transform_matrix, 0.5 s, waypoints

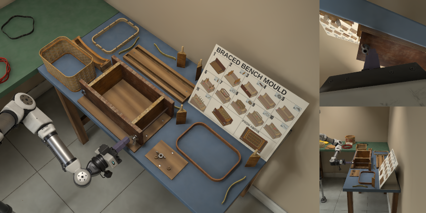R 723 -21 59, 97 24 0, -21 83 -52, 0. Base. Camera 518 -620 1264, 28 46 -84, 85 -53 -1
matrix: 0.124 -0.206 0.971 0.723 -0.501 0.832 0.240 -0.021 -0.857 -0.516 0.000 0.059; gripper: 0.000
base: 0.000 0.000 0.000

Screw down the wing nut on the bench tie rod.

matrix: 0.123 -0.206 0.971 0.732 -0.500 0.832 0.240 -0.042 -0.857 -0.515 -0.001 0.089
